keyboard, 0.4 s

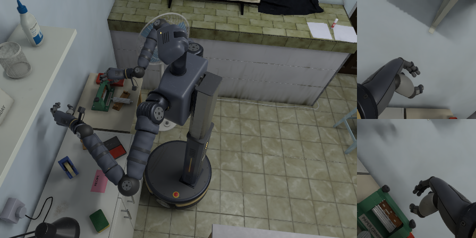R -397 1235 1129, -69 71 14, -71 -64 -28, 30, tips 15 25 123, 23 70 125, 6 70 125, -10 40 65, -21 39 59. L -522 1069 809, -24 36 90, 95 26 15, 31, tips 16 -25 124, 23 -70 125, 6 -70 125, -10 -40 65, -21 -39 59. Base. Camera 1418, 3 82 57, 100 -4 0

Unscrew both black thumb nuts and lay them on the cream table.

R> a5 f3 w10 k4 e8 l6 z6 L> d8 f21 w26 k7 e13 j4 z6
